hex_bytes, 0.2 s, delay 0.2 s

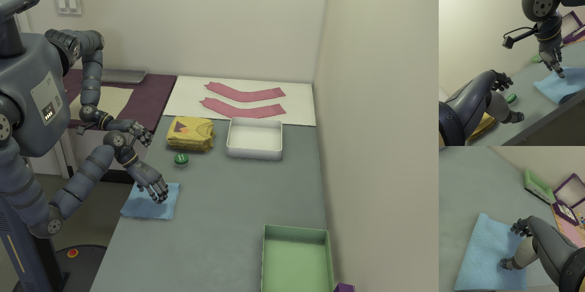R -216 997 1053, 2 100 2, 91 -1 -41, 72, tips 15 3 124, 21 90 125, 4 90 125, -13 91 122, -27 91 109. L -288 947 1235, 57 78 -27, -75 62 22, 73, tips 15 -3 125, 21 -92 126, 4 -90 126, -13 -89 122, -28 -93 108. Base. Camera 1042, 1 60 80, 100 -1 0

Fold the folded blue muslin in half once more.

78483577F7D785976540880080080080080080080080080080080080080080080084B80381A7C47DE7F1354800800800800800800800800800800800800800800800800800800
